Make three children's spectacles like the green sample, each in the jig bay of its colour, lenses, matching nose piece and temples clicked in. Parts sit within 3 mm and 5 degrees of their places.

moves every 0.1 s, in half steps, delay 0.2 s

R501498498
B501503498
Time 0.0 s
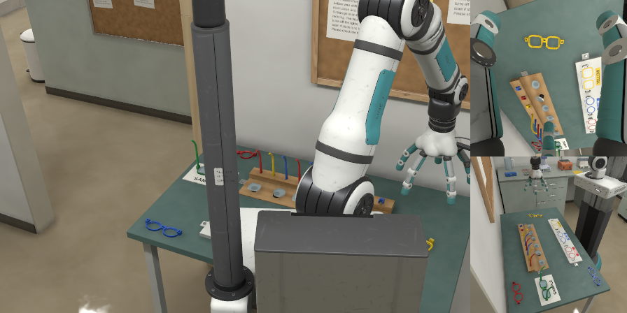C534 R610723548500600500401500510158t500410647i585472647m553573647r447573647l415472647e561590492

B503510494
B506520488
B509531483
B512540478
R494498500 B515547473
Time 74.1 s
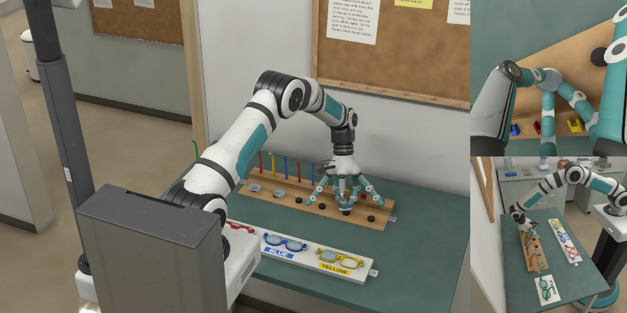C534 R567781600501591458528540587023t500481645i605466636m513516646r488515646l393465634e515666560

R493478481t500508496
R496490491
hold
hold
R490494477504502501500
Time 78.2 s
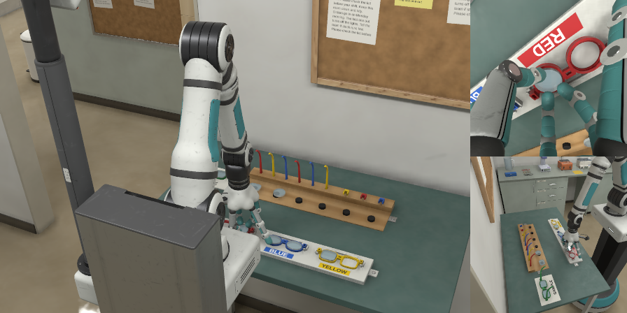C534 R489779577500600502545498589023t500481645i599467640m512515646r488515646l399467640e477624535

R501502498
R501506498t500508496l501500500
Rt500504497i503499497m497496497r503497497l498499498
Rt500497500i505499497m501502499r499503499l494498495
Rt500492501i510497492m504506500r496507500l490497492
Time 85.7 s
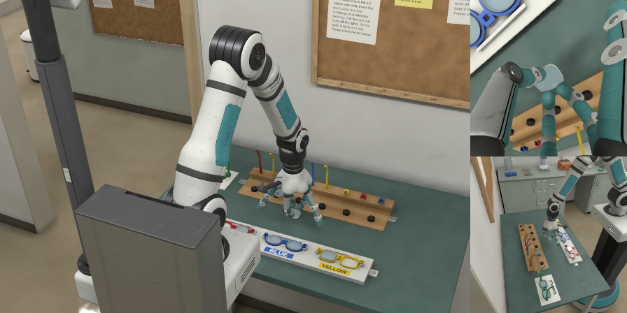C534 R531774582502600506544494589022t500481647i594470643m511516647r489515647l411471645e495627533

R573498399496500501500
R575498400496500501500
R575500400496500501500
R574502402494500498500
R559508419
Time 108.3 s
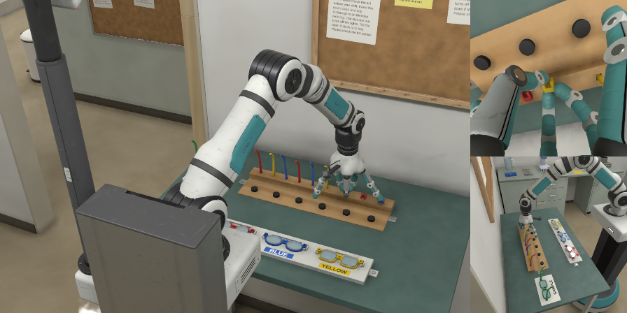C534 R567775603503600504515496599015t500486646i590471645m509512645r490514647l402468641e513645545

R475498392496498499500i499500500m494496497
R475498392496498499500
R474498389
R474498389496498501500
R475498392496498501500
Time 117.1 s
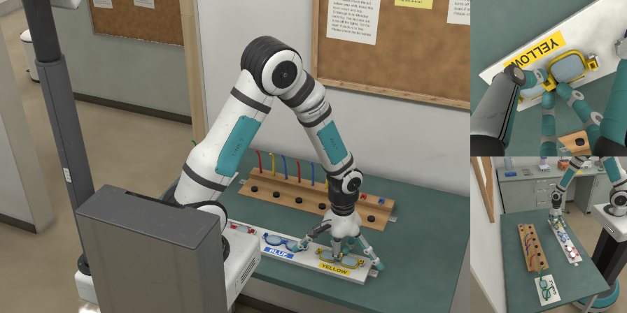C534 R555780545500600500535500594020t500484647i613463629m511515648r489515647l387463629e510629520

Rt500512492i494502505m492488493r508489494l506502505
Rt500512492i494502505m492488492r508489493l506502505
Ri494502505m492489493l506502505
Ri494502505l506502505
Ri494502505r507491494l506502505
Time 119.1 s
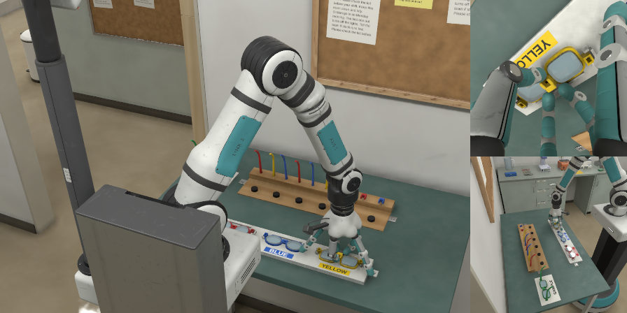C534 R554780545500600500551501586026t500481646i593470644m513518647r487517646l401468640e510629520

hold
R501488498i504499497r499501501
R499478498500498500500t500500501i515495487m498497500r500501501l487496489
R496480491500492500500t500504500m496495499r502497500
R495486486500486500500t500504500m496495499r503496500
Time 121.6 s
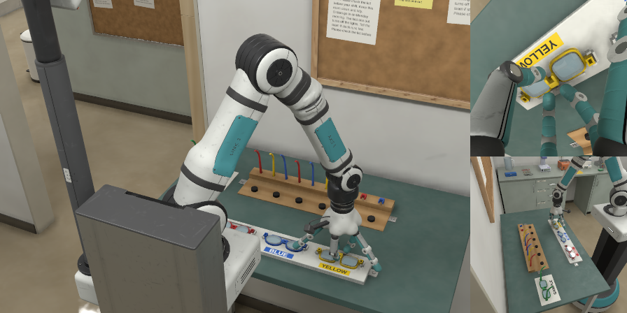C534 R554777543500600500545501589031t500479647i609465633m513521648r486520648l387464629e508627518

R500508500
R500510500
R501510498
R499508498
hold
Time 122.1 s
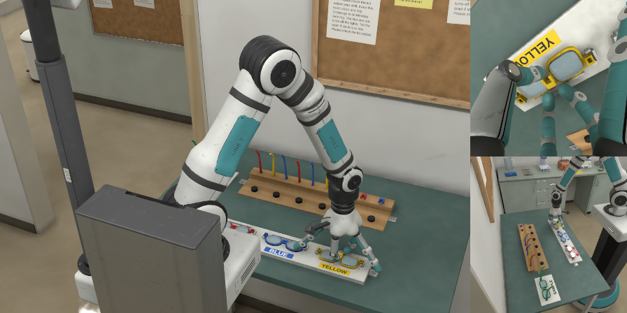C534 R555779545500600499545501589027t500479647i609465633m512517646r487518647l387464629e510629520

hold
Rt500502500m499499500r501499500
Rt500506500m497496500r503497500
hold
Rt500506500m497496500r503496500
Rt500506500m500500499r503496500
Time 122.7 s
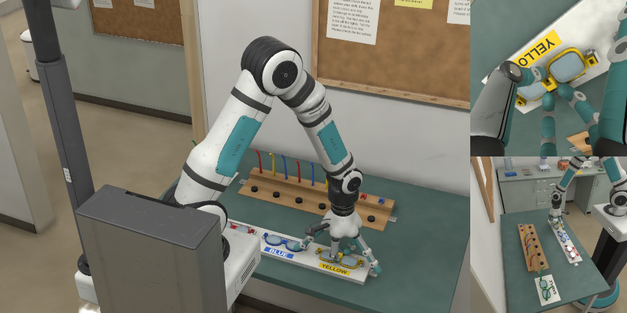C534 R555780545500600499545500589023t500482647i609465633m511516647r488516647l387464629e510629520

Rt500501499r503496500
Rt500505497m497495498r502498498
Rt500509494i501499499m494491496r504494496l504501504
Rt500514492i498501502m492488494r507491493l506502505
Rt500514492i495501504r507490493l506502505
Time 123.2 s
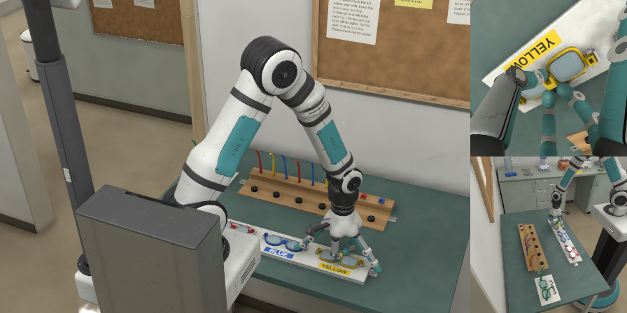C534 R555780545500600500545500589019t500484647i609465633m511516647r489515647l387464629e510629520

Ri494502504r507491494l506502505
Ri494502504l506502505
Ri495502504l506502505
Ri494502504l506502504
Ri494502504l506502504
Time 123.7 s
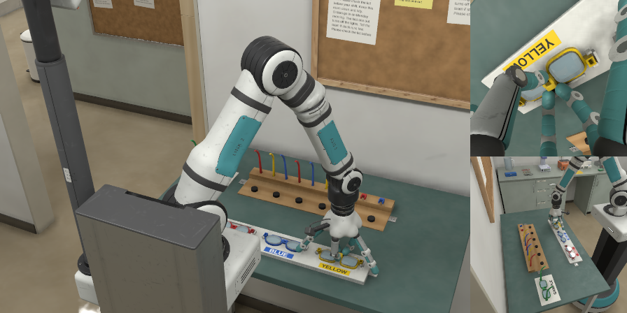C534 R555780545500600500545501589017t500486646i601467638m509515647r490514646l396466637e510629520

Ri497501502
R499496498i497501501l505501503
R499494498
R499494498
Ri496501502m494488494l502501501
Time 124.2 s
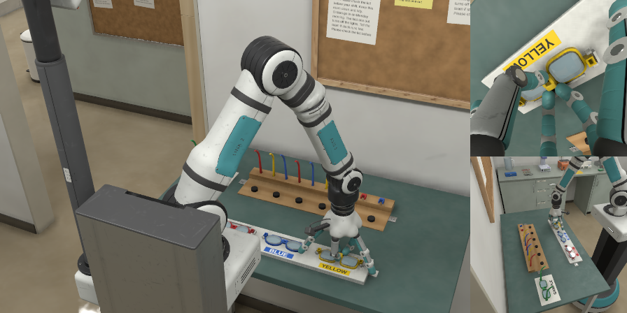C534 R555780545500600499545501589017t500486646i595469643m509515647r490514646l404469642e510629520

Ri495502502
hold
R501496498r508491494l502501501
R501488498
R500480500
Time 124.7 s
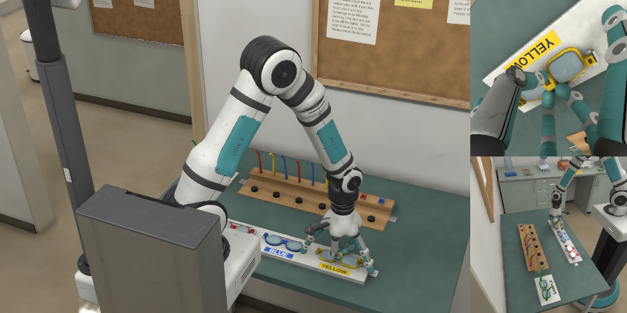C534 R555779545500600499545501589016t500486646i589471645m509515647r490514646l407470644e510629520

R498484499
Rt500511494m495490494r506492495l502500500
Rt500509495m494492495r503493496
Rm494493495l502500501
R501498498501502502500
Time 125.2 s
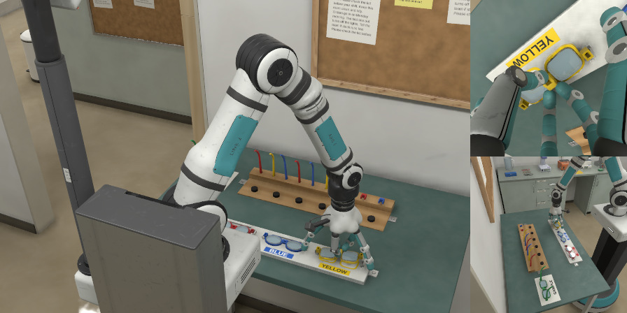C534 R555777545500600499545501589016t500486647i589471645m511513647r491514646l410471645e508627519

R504500499500510516500
R508502500499516529500
R508502500501512521500
hold
hold
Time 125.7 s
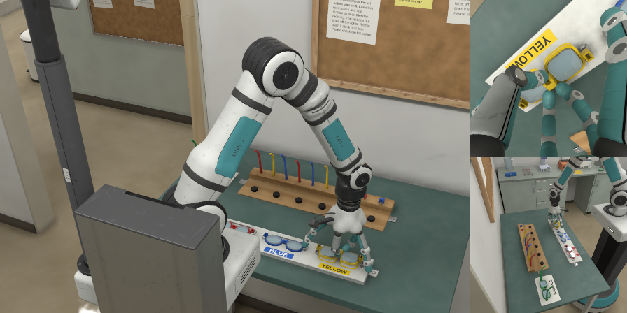C534 R556777545486599500551507586016t500485647i589471645m510514647r491514646l411471645e513631519

hold
hold
R496498499489500493500
R493496502481500487500
R495494503486500490500m494492495
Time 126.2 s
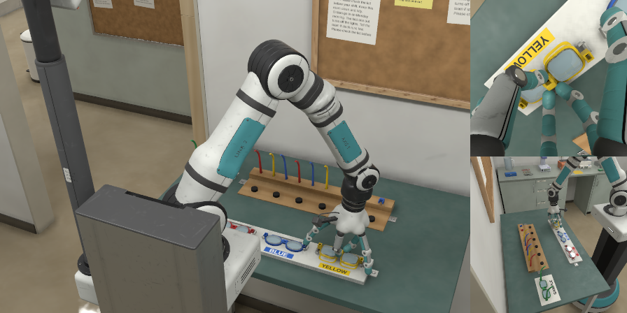C534 R556777545486599499552508585016t500485647i589471645m510514647r491514646l411471645e513631520

R498496499m494493496r503493497
hold
hold
R498500499
R498504499
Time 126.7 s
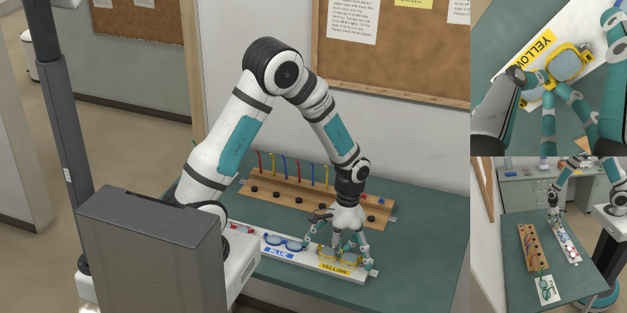C534 R555777545492599491552512584017t500485647i589471645m510514647r490514646l411471645e511630522

R501506498498500499500
R501506498
R499508498
R499510498
R499506498
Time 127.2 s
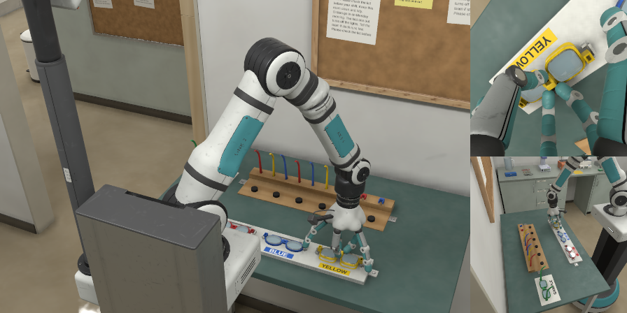C534 R555778545492599490552513584017t500485647i589471645m510514647r490514646l411471645e512632523

R499504498m494492495r504493496
Rm495492495r503493496
Rt500510495
Rm495493496
hold
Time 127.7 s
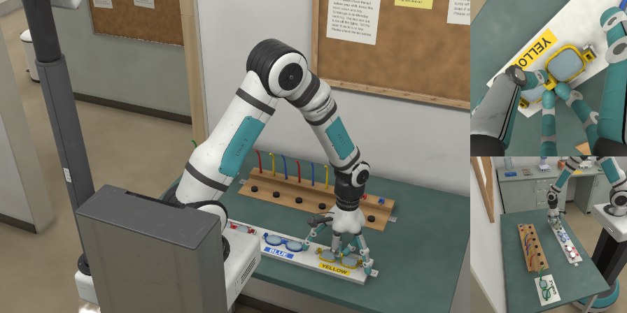C534 R555780545492599490552513584016t500485647i589471645m510513646r490513646l411471645e513632523

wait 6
Rt500508496m497495497r502495497
Rt500503499m499498499r501498499
Rt500499500m500501500r500501500
hold
Rt500500499m500501500r499501500
Rt500500499m501501500r499501500
Rt500497499i503499499m502502499r497503500l497499499
Rt500494500i510497495m503504500r496506501l490497495
Rt500495500i513496492m502503500r495506501l484495490
Ri513496492r496506501l486496490
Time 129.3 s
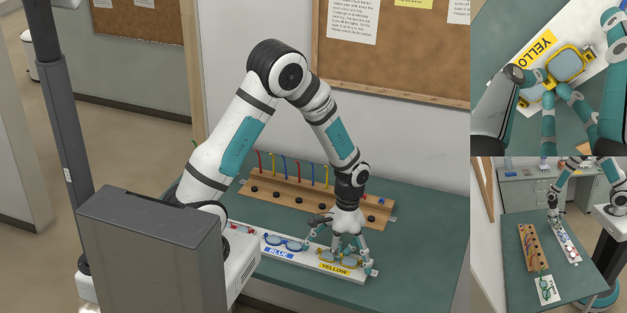C534 R555780545492599490552513584020t500482647i589471645m511515646r489514646l410470645e513632523

Ri511496492r496506501
Ri508497494r497505502l492498493
Rt500501500i507497494l493498494
hold
Ri504499497
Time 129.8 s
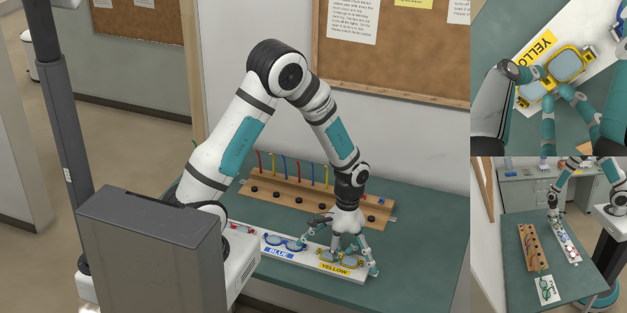C534 R555780545492599490552513584030t500477647i606466634m513518646r485520645l393465634e513632523

R502496501t500499500m501500500r498504502
R506484508i502500499r498505502
R515474523502498501500r500501501
R534474551504496499500r502497500
R552482576505496497500r503495499
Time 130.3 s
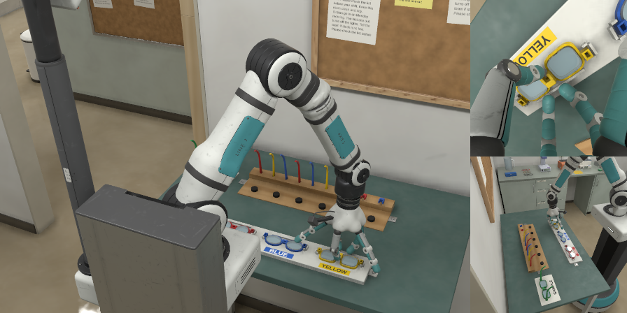C534 R556778547492599490552513584033t500477647i613464629m513518646r484523647l388464630e512632523

R560490586505496495500
R563494587505496495500
R563494587505496495500
R561494589505496495500
R561494589505496495500
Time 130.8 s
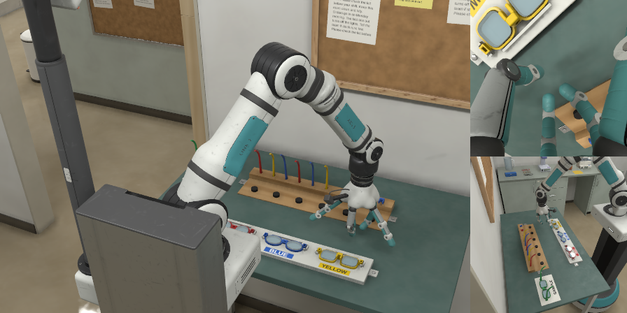C534 R572774569495600494549508587030t500477647i613464629m514518647r486519647l388464630e517640532

R562494587505496495500
R560494585507496496500
R556496577507496496500
R537504554
R519510528503498497500
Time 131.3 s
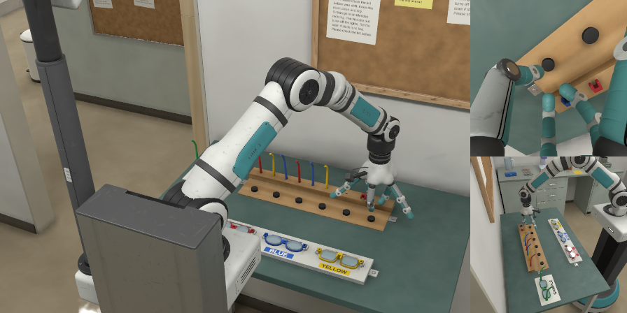C534 R589773594498600498546502589030t500477647i613464629m514518647r487519647l388464630e524655543

R508508510
hold
hold
hold
R504508507
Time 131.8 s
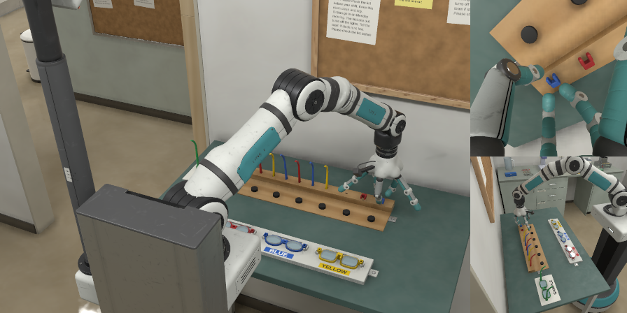C534 R593775600500600500545500589030t500477647i613464629m514518647r487519647l388464630e526659545

R508518517
R505522512
R501520502
R498510499
hold
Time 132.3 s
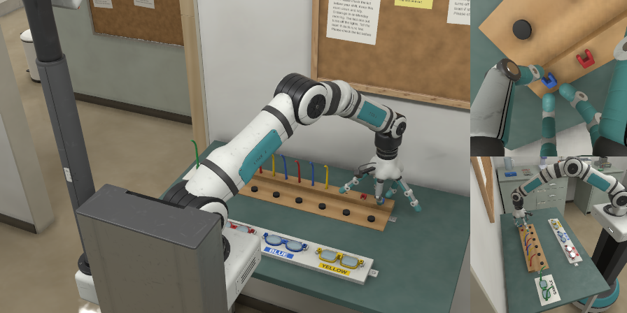C534 R595779602500600500545501589030t500477647i613464629m514518647r487519647l388464630e528664547

hold
Rt500502500m499499500r501498500
R499498498t500505500m497496500r503496500
Rt500505500r503496500
Rt500506500m497496500r503496500
Rt500505500m497496500r503496500
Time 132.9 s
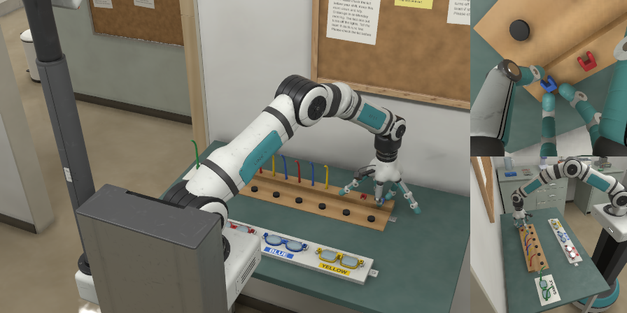C534 R594780602500600500545500589024t500480647i613464629m512516647r488517647l388464630e528664547

Rt500505500m499500500r500499500
Rt500503498m498497498r502497498
Rt500508495i498500502m495494495r505493495l503501503
Rt500512492i494501505m492489493r508489493l506502505
Rt500513492i493502506
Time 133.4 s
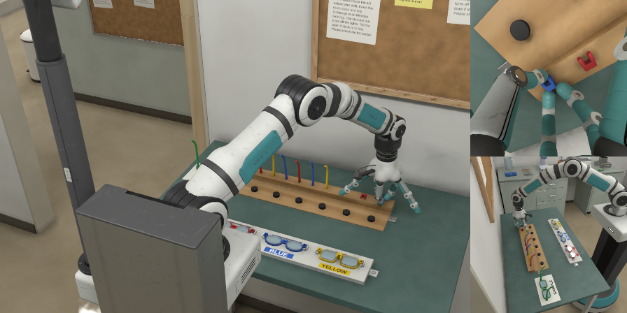C534 R594780602500600500545500589019t500484647i613464629m511515647r489515647l388464630e528664547

Rt500512493i494502505l506502505
R499488498i494502505l506502505
R497478495t500511494i494502505l506502504
R494474490i494502505l506502504
R493476488i496501503l507502504
